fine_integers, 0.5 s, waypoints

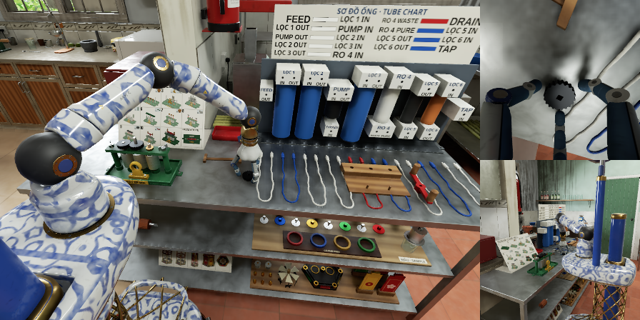R 445 -401 17, 0 -1 -100, -2 -100 1, 66, tips 0 -41 146, 35 20 146, -35 20 147. Base. Camera -315 -447 649, 80 9 -59, 11 -99 0
44475,-40060,1709,31348,-338,-41,6551,0,-4077,14639,3536,2021,14645,-3536,2032,14656,0,0,0

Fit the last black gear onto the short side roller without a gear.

44471,-40039,1703,31345,-337,-41,5240,0,-3286,14642,2927,1709,14648,-2929,1672,14659,0,11,0
